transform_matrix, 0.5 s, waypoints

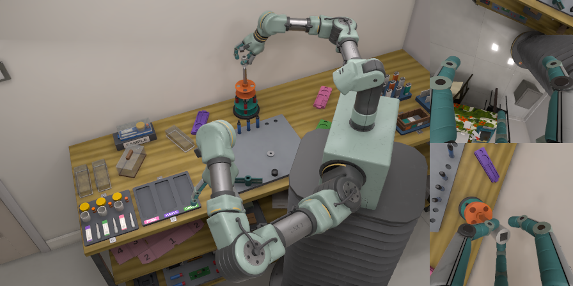R 563 -511 311, 52 -2 -85, 50 -80 33, 28, tips 0 -13 147, 19 11 146, -27 15 146. L 337 302 464, 0 0 -100, 0 -100 0, 142, tips 0 82 147, 71 -41 147, -71 -41 147. Base. Camera 30 933 1429, 30 -61 -73, -93 -36 -8
right matrix: 0.688 0.502 0.524 0.563 0.601 -0.799 -0.024 -0.511 0.407 0.331 -0.851 0.311; gripper: 0.028; thumb: 0.000 -0.013 0.147; index: 0.019 0.011 0.146; middle: -0.027 0.015 0.146
left matrix: 1.000 0.000 -0.001 0.337 0.000 -1.000 -0.001 0.302 -0.001 0.001 -1.000 0.464; gripper: 0.142; thumb: 0.000 0.082 0.147; index: 0.071 -0.041 0.147; middle: -0.071 -0.041 0.147
base: 0.000 0.000 0.000

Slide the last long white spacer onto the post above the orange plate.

right matrix: 0.687 0.504 0.523 0.562 0.599 -0.801 -0.015 -0.511 0.412 0.324 -0.852 0.286; gripper: 0.014; thumb: 0.000 -0.011 0.147; middle: -0.022 0.011 0.144
left matrix: 1.000 0.000 -0.001 0.337 0.000 -1.000 -0.001 0.301 -0.001 0.001 -1.000 0.464
